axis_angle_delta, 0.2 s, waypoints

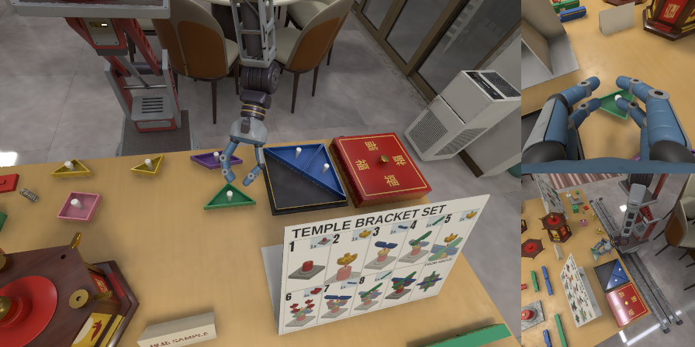R 645 346 110, 71 -30 -63, -39 -92 -1, 22, tips 18 -19 147, 18 19 147, -18 19 146, -18 -20 146. Base. Camera 955 274 623, -51 21 -83, 21 97 11

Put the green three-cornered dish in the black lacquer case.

position: 0.2 -2.0 -1.7; rotation: -0.02 0.04 -1.00 6.1; gripper: 2.2; thumb: 0.0 0.1 0.0; index: 0.0 0.0 0.0; middle: 0.0 0.1 0.0; ring: 0.0 0.0 0.0
